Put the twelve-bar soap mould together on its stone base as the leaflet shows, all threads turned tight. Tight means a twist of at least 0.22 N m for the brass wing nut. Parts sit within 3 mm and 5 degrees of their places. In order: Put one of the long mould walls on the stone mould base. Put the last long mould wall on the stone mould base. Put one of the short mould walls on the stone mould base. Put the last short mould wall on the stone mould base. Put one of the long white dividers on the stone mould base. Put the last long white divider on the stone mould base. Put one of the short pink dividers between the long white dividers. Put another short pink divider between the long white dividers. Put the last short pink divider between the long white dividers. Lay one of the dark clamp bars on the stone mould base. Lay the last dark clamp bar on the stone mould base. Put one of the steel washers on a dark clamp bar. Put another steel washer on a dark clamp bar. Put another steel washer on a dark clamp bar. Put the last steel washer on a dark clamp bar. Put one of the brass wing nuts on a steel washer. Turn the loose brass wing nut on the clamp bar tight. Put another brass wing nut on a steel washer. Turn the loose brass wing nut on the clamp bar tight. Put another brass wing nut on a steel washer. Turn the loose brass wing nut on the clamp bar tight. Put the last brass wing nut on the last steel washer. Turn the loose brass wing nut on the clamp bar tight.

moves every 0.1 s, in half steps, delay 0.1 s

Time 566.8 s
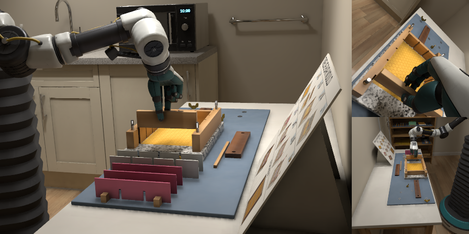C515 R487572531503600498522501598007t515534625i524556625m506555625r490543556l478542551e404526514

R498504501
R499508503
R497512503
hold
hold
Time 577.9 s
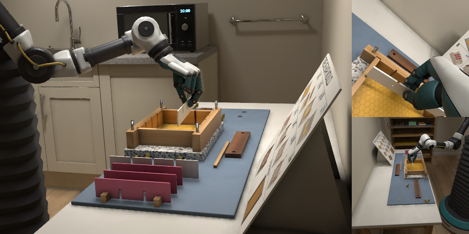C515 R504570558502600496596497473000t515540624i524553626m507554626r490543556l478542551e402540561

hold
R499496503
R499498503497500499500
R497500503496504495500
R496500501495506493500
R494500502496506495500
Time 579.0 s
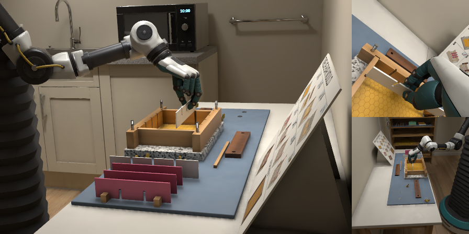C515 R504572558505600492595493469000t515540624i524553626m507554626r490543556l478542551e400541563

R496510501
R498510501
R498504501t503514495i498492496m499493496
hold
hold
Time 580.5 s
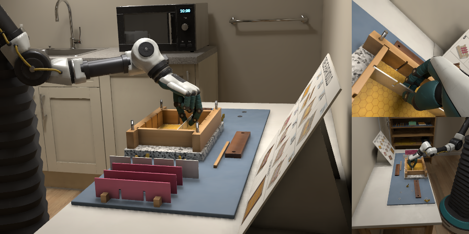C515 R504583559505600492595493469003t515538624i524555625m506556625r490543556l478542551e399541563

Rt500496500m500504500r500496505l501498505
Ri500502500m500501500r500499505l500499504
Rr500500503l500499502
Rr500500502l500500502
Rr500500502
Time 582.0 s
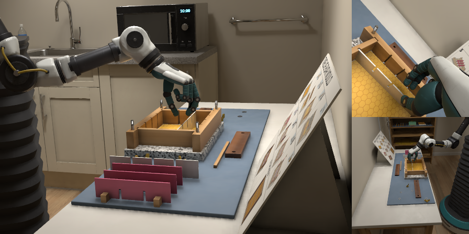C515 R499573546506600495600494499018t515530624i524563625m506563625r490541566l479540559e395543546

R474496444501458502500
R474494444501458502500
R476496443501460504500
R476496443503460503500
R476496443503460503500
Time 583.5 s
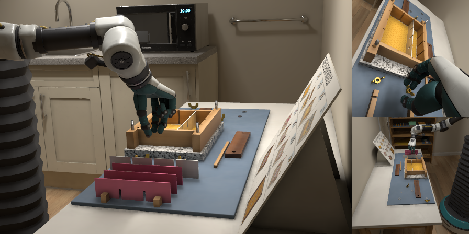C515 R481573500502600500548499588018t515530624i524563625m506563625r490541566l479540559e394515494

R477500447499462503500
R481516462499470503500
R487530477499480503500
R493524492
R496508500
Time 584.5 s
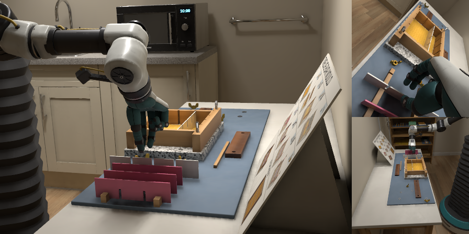C515 R478578491501600500527499596018t515530624i524563625m506563625r490541566l479540559e403514499

R497536503t501507498i500496499m500496498r500500499l500500499
R496542506t500502500i500498500m500498500r500499500l500499500
R498534505t500505498i499497499m500497499r500500499l500500499
R497522503t499501501i500496501m500497501r500500501l500500501
R497508503m500496501
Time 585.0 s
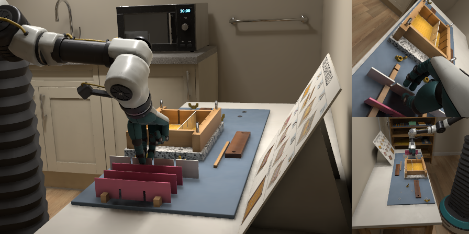C515 R478587491501600501527499596008t515536623i523559625m506559625r490540565l479539559e408515504

Rt500501501i500496500m500496500
Rt500503501i500493500m500495500
Rt500504500i500494500m500495500
Rt500505500i500495499m500496500
Rt500504499i499496499m500499499
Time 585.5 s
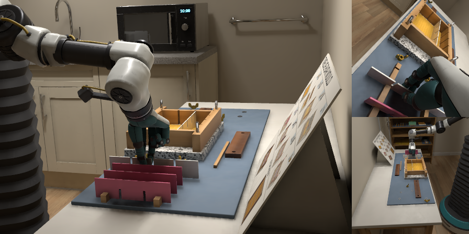C515 R478588491501600500527499596000t515537625i524553626m507553626r490540566l478539560e408515504

Rt501510497i499494498m499497498r500500498l500500498
Rt502515494i498492497m499495497r500500497l501500497
R494494502t502515494i498491496m499494496r500500497
Rr500500497l501501497
R494494502t501514495m500494497r500500497
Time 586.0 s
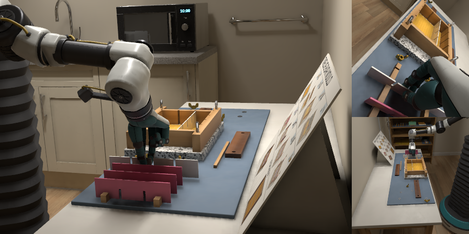C515 R478588491501600500527500596000t515539624i525552626m506553624r490540563l479540556e408515504

Rr500500497l500500498
Rr500500497l500500498
hold
R496482501r500501497l500501498
R496458501
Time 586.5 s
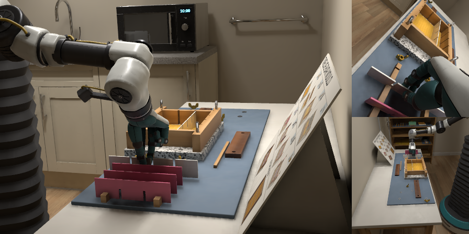C515 R478587491501600500527500596000t515539624i525552626m506553625r490541558l479540553e407515504

R496426501
R494400502i497491497r499501499l500501499
R495394504
R496408506
R498438505t502514495r500501499
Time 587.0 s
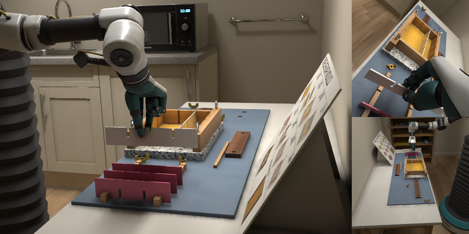C515 R477566491501600500527500596000t515539624i525551626m506553625r490542557l478542551e399509492

R497468503
hold
hold
R499496503
R500494504
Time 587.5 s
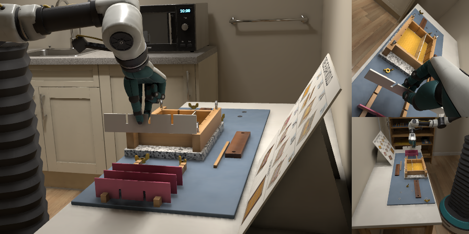C515 R477563491501600500527500596000t515539624i525551626m506553625r490543556l478542551e398507491

R500488517500510500500
R504484533500520500500
R505486547500532500500
R510492558500538500500
R509496563502540499500
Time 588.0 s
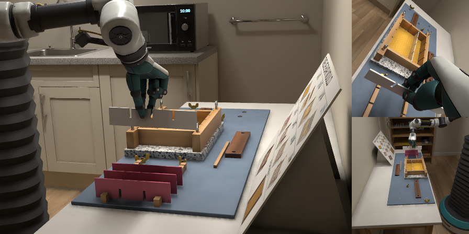C515 R479561500500600500545500589000t515539624i525551626m506553625r490543556l478542551e392506487

R510496565501542497500
R510498565501542497500
R512498564502542499500
R512498564502542499500
R512496564500540500500
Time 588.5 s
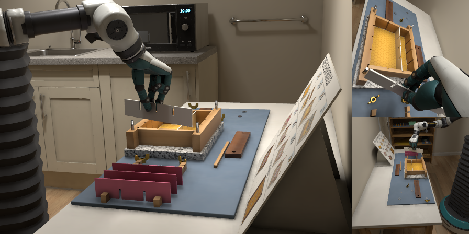C515 R482561515501600501574499568000t515539624i525551626m506553625r490543556l478542551e386512488

R510496565499540498500
R512496564501542497500
R511498562501542497500
R511498562499542498500
R512496564499542498500
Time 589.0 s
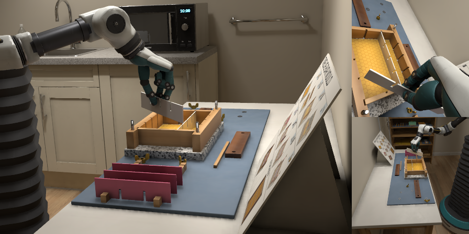C515 R485561530503600501593497538000t515539624i525551626m506553625r490543556l478542551e385530504

R512496564500542500500
R513496561500542500500
R513498561497542499500t503515495
R511498562497540499500
R511498562497540499500
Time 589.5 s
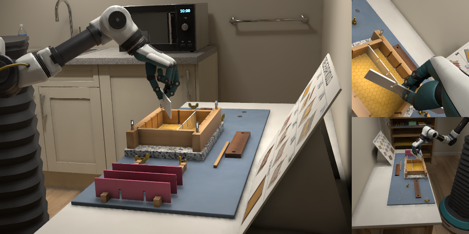C515 R489561546503600500600497502000t515539624i525551626m506553625r490543556l478542551e390544536

R511496562497542499500
R511500560497542499500
R509510557500538500500
R508522548500532500500
R505536530497520499500
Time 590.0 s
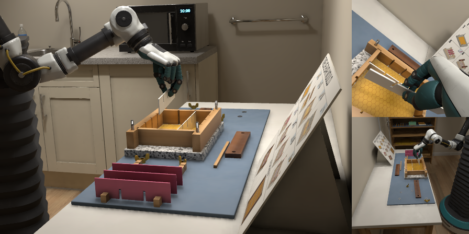C515 R491562559503600499596497472000t515539624i525551626m506553625r490543556l478542551e392545559

R501544513
R496532501
hold
hold
R499496503
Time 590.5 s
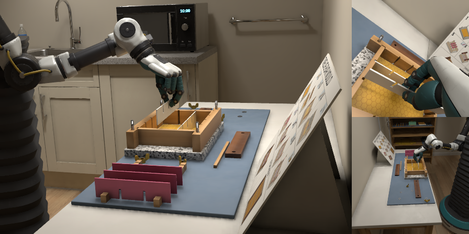C515 R492570561503600498594496466000t515539624i525551626m506553625r490543556l478542551e391545564

hold
R499498503
R498502501i497491496
R498504501
R498504501
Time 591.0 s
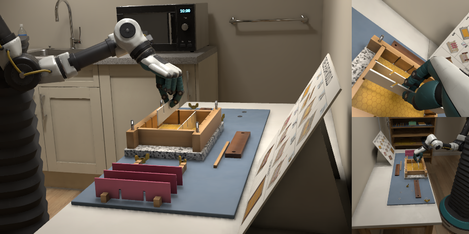C515 R492571561503600497594496466000t515539624i525551626m506553625r490543556l478542551e391545564

R498504501
R498504501
R498506501
R498510501
R496510501
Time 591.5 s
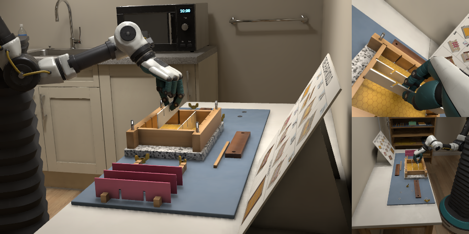C515 R492573561503600497594496466000t515539624i525551626m506553625r490543556l478542551e390545564

hold
hold
R499498503
hold
hold
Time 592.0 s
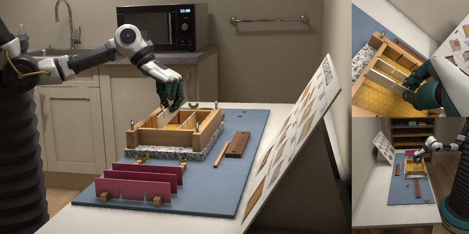C515 R492574561503600497594496466000t515539624i525551626m506553625r490543556l478542551e390545564

R498500501
R498504501
R498506501
R498506501
hold
hold
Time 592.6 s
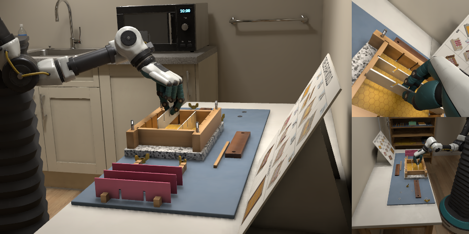C515 R492576561503600497594496466000t515539624i525551626m506553625r490543556l478542551e389545564

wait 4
R501498502
Rt504515494
hold
hold
R498514501
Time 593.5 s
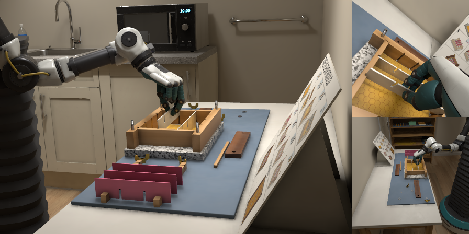C515 R492576561503600497594496466000t516539624i525551626m506553625r490543556l478542551e390545564

R498530501
R496534501498500501500
R497526503t502511496i497493497m499495497
R499514503t501504499i499498499m500498499
R499506503t500499500i500501500m500501500
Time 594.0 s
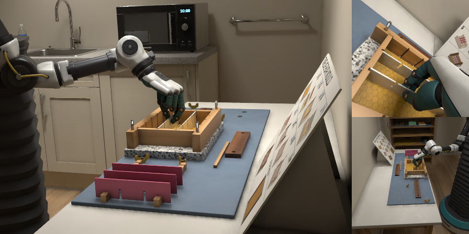C515 R492583561503600497594496466000t515539624i524552626m506553625r490543556l478542551e389546564

Rt500497500i501503500m500503500
Rt501495500i500505500m500505500
Rt500494500i500510500m500506500r500500503l501498502
Rt500497500i499507500r500499504l500499503
Ri499503500r500498507l500498506
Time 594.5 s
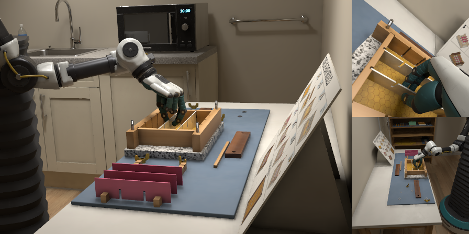C515 R492584561503600497594496466012t515533624i524560626m506559625r490542558l479541552e389546564

R498492501r500499504
R498474501r500501503l500500503
R498454501r500500502l501500502
R499446503r500499503
R497450503
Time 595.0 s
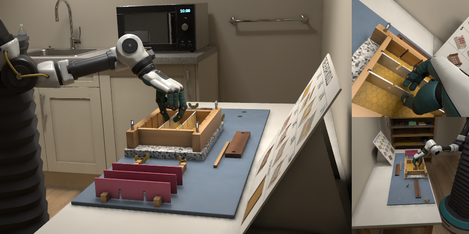C515 R493578561503600497594496466013t515533624i524561626m506561625r490541564l478539558e390545564

R496468501l500500501
hold
hold
hold
hold
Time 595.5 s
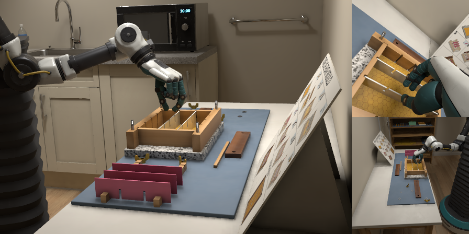C515 R492573561503600497594496466013t515533624i524561626m506561625r490540566l478539559e390545564

B499498500
R499496503 B497491500
B495481501
B492471501
B490465501
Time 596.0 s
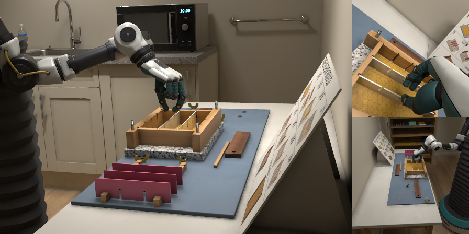C515 R492573555503600496594496466013t515533624i524561626m506561625r490540566l478539560e390545557

B490461501
B490462502
B490465502
B492470501
B494478500
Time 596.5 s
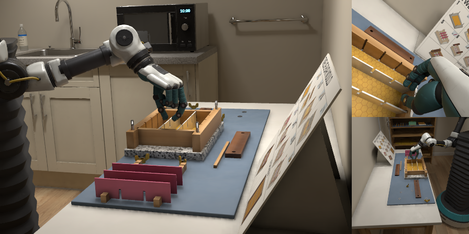C515 R492573535503600497594496467013t515533624i524561626m506561625r490540566l478539560e390545540

B496487500
hold
hold
hold
hold
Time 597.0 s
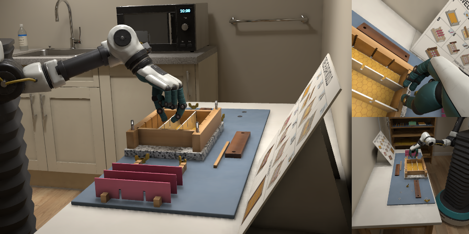C515 R492573532503600497594496467013t515533624i524561626m506561625r490540566l478539560e390545534

hold
hold
hold
hold
hold
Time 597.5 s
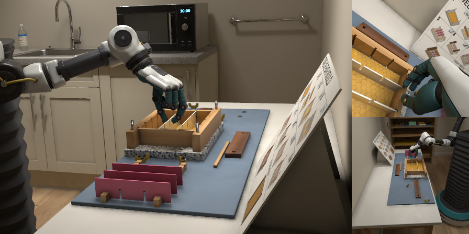C515 R492573531503600497594496467013t515533624i524561626m506561625r490540566l478539560e390545533

R495496491500490500500t500498500i500503500m500503500
R493498477500478500500
R490500463500470500500i500502500
R488500458501464502500
R486498458501462502500
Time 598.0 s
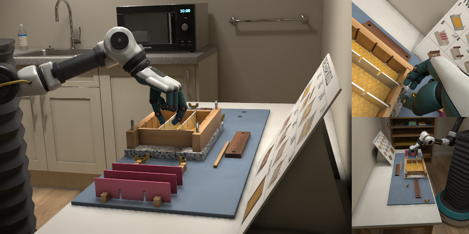C515 R490574524503600497599497485018t515531624i524563626m506563625r490540566l478539560e388546523

R487496460500460500500
R487496460500460500500
R487498460500460500500
R487500460501462502500
R489498459503462501500
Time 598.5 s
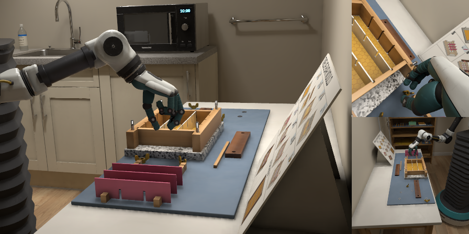C515 R487574514503600498598497519018t515531624i524563626m506563625r490540566l478539560e385544501

R488498458503462501500
R488498458501460502500
R487498460501460502500
R489498459500462500500
R489498459500462500500
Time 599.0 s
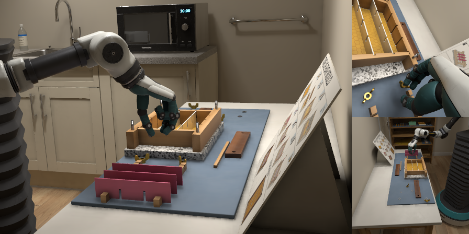C515 R485574503502600500586498551018t515531624i524563626m506563625r490540566l478539560e385535480

R489500459501462502500
R489498459501462502500
R489498459501462502500
R489498459500460500500
R487498460500460500500
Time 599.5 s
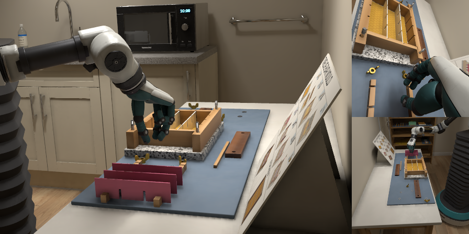C515 R482575494501600500568499574018t515531624i524563626m506563625r490540566l478539560e387527470

R487498460498460501500
R489498459499462503500
R489498459501462502500
R489500461500462500500
R491508471500470500500
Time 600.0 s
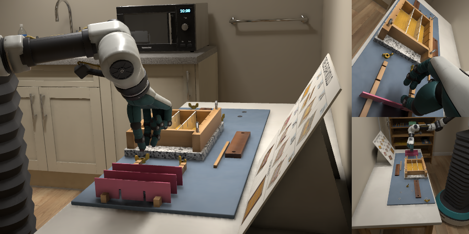C515 R479575483500600500539499592018t515531624i524563626m506563625r490540566l478539560e393520467

R493518481498480501500
R495514493498490501500
hold
hold
R496496501500500500500
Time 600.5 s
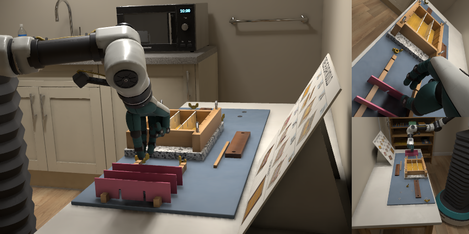C515 R478578480500600500527500596018t515531624i524563626m506563625r490540566l478539560e397520469

hold
hold
R499518503t500503500i500498500m500499500
R500536504t500507498i500496499m500497499r500500499l501500499
R498544505t500503500i500498500m500499500r499500500l501500500
R499536503t500506498i500497499m500497499r500500498l500500499
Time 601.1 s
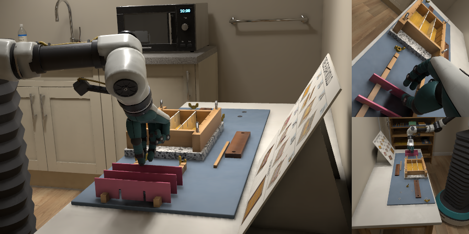C515 R478584480500600500527500596011t515535623i524560625m506562625r490540566l479539559e398522472

R499524503t500501501i500496500m500496501r500500501l500500501
Rt500501501i500496500
Rt500500501i500497500m500496500r500500501
Rt500503500i500496500m500495500
Rt500504500i500496500m500495500
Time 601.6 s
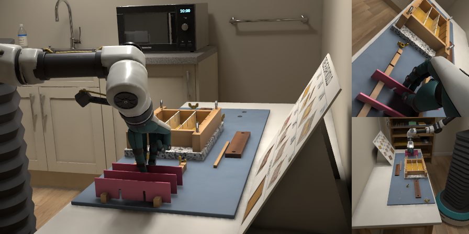C515 R478588480500600500527500596003t515538624i524555625m506556625r490540566l479539560e399523474

Rt500504500i500496500m500495500
Rt500502499i500499500m500499499
R496484501t501508497i499498499m500497498r500500498l500500498
R496460501t501513495i498495498m499495497r500500497
R498428501t501513495i498494497m499494497r500500497l501500497
